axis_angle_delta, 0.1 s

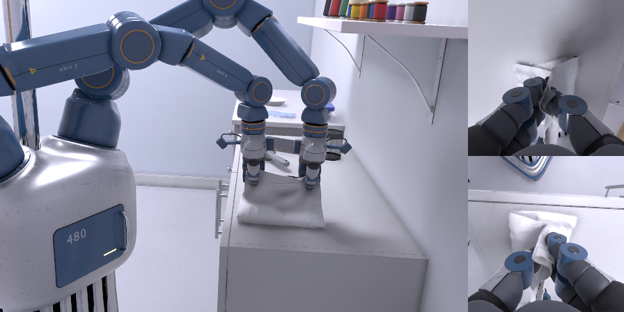R 349 364 949, 4 7 -100, -51 86 4, 0, tips 0 -6 117, 17 8 119, -17 8 120. L 471 428 949, 0 0 -100, 50 -86 0, 0, tips 0 6 117, 16 -9 120, -17 -8 120. Camera 891 -589 1336, -51 81 -29, 84 55 5

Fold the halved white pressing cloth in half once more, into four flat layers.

right position: -0.8 1.5 -1.8; rotation: 0.87 -0.50 0.00 2.5; thumb: 0.0 0.9 -0.5; index: -0.2 -0.5 -0.2; middle: 0.1 -0.5 -0.2
left position: -0.7 1.5 -1.8; rotation: 0.98 0.21 0.07 0.1; thumb: 0.0 -0.8 -0.5; index: -0.1 0.6 -0.3; middle: 0.2 0.5 -0.2
